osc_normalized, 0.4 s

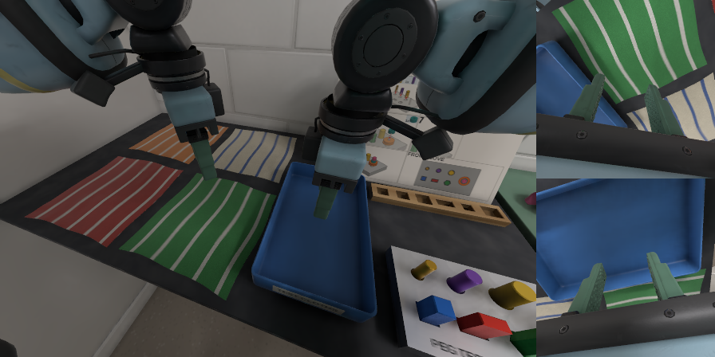R 439 -63 132, 0 0 -100, -97 23 0, 51. L 463 138 172, 0 0 -100, 84 55 0, 50. Base. Head 6 43. Camera 230 8 362, 73 7 -68, 10 -100 0

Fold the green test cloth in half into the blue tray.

[-0.002, 0.256, -0.034, 0.006, 0.003, -0.018, 0.07, 0.049, 0.226, -0.107, -0.004, 0.001, -0.404, 0.09, 0.000, 0.000, 0.000, 0.000, 0.000]
